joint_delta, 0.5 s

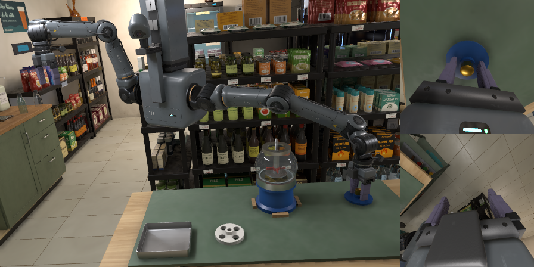R joints 167 -2 145 81 84 81 -130, 429 -345 509, 0 0 -100, 0 -100 0, 94. L joints 149 81 97 38 42 53 80, 52 899 40, -1 0 -100, 73 68 -1, 48. Torso joints 756. Base. Camera 1256 967 716, -79 -51 -34, -52 85 -7

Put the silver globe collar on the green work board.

R501502503499500502502500 L527390376585650463498486 B500500500
